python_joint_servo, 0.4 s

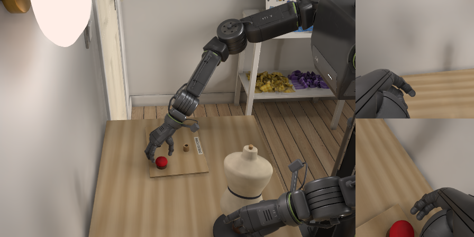R joints 73 8 -111 59 52 -33 55, 615 23 54, 0 0 -100, 91 42 0, 51, tips 13 7 105, 20 72 106, 5 71 105, -9 34 55, -18 33 50. L joints 56 103 -81 109 123 -19 9, 433 439 237, 17 -55 -82, -96 -29 -1, 40, tips 13 -3 105, 13 -76 106, 6 -37 62, -8 -34 55, -18 -33 50. Torso joints 792. Base. Camera 594 969 880, -3 -81 -58, -100 4 0
right.servo_j([1.273, 0.137, -1.938, 1.034, 0.912, -0.577, 0.957])
right.gripper.move(0.051)
right.move_thumb(0.013, 0.007, 0.105)
right.move_index(0.020, 0.072, 0.106)
right.move_middle(0.005, 0.071, 0.105)
right.move_ring(-0.009, 0.034, 0.055)
right.move_little(-0.018, 0.033, 0.050)
left.servo_j([0.972, 1.797, -1.406, 1.897, 2.138, -0.330, 0.148])
left.gripper.move(0.040)
left.move_thumb(0.013, -0.003, 0.105)
left.move_index(0.013, -0.076, 0.106)
left.move_middle(0.006, -0.037, 0.062)
left.move_ring(-0.008, -0.034, 0.055)
left.move_little(-0.018, -0.033, 0.050)
torso.move(0.792)
base.move(0.000, 0.000, 0.000)

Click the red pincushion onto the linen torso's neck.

right.servo_j([1.235, 0.117, -1.938, 0.979, 0.900, -0.546, 0.947])
right.gripper.move(0.040)
right.move_thumb(0.013, 0.013, 0.105)
right.move_index(0.020, 0.065, 0.106)
right.move_middle(0.005, 0.063, 0.105)
left.servo_j([0.973, 1.798, -1.407, 1.898, 2.139, -0.330, 0.148])
left.gripper.move(0.041)
left.move_middle(0.006, -0.036, 0.062)
left.move_little(-0.017, -0.033, 0.049)
